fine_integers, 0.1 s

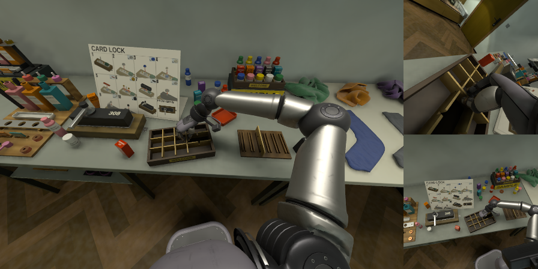R 463 -28 39, -2 3 -100, 0 100 3, 0, tips 13 33 104, 18 44 105, 5 43 104, -8 32 49. Base. Head -13 52. Camera 124 -18 492, 61 -13 -78, -22 -98 0
46308,-2801,3896,-28,-31241,-510,0,1314,3270,10379,1786,4353,10545,545,4307,10403,-815,3198,4917,0,0,0,-2203,9014

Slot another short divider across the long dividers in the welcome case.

46292,-2788,3242,-28,-31238,-506,0,1646,5991,9011,1621,2840,9820,405,3230,9758,-817,3190,4915,8,4,2,-2201,9014
